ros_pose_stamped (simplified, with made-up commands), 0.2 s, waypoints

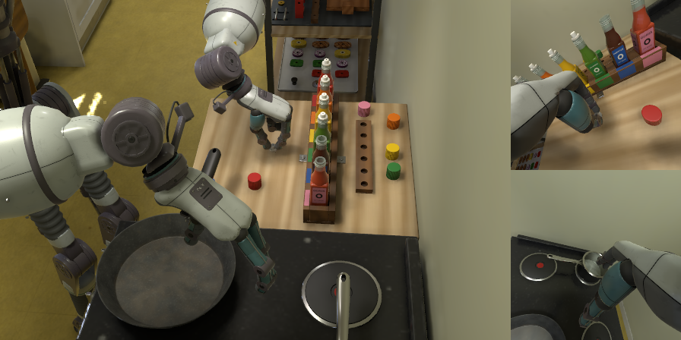R 805 -245 325, 0 0 -100, 100 0 0, 119, tips 21 -14 152, 30 130 154, 6 130 155. L 556 258 43, 1 0 -100, -82 -57 -1, 0, tips 21 -43 153, 24 -71 155, 9 -55 82. Base. Camera 1191 -673 1084, -42 56 -71, 83 55 -5
right_pose: {position: {x: 0.8051, y: -0.2446, z: 0.3248}, orientation: {x: 0.707, y: 0.707, z: 0.000, w: 0.000}}
right_gripper: {position: 0.1190}
right_thumb: {thumb_x: 0.0213, thumb_y: -0.0136, thumb_z: 0.1519}
right_index: {index_x: 0.0300, index_y: 0.1296, index_z: 0.1536}
right_middle: {middle_x: 0.0057, middle_y: 0.1303, middle_z: 0.1545}
left_pose: {position: {x: 0.5560, y: 0.2581, z: 0.0429}, orientation: {x: -0.886, y: 0.464, z: -0.002, w: 0.002}}
left_gripper: {position: 0.0000}
left_thumb: {thumb_x: 0.0212, thumb_y: -0.0430, thumb_z: 0.1531}
left_index: {index_x: 0.0242, index_y: -0.0713, index_z: 0.1551}
left_middle: {middle_x: 0.0090, middle_y: -0.0552, middle_z: 0.0823}
base: {forward: 0.0000, left: 0.0000, turn_left: 0.000}

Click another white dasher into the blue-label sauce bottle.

right_pose: {position: {x: 0.8055, y: -0.2449, z: 0.3243}, orientation: {x: 0.707, y: 0.707, z: 0.000, w: 0.000}}
right_index: {index_x: 0.0300, index_y: 0.1295, index_z: 0.1536}
right_middle: {middle_x: 0.0057, middle_y: 0.1302, middle_z: 0.1545}
left_pose: {position: {x: 0.5560, y: 0.2581, z: 0.0489}, orientation: {x: -0.885, y: 0.465, z: -0.001, w: 0.004}}
left_gripper: {position: 0.0010}
left_thumb: {thumb_x: 0.0215, thumb_y: -0.0468, thumb_z: 0.1520}
left_index: {index_x: 0.0245, index_y: -0.0673, index_z: 0.1539}
left_middle: {middle_x: 0.0090, middle_y: -0.0542, middle_z: 0.0838}
base: {forward: 0.0003, left: -0.0004, turn_left: 0.000}
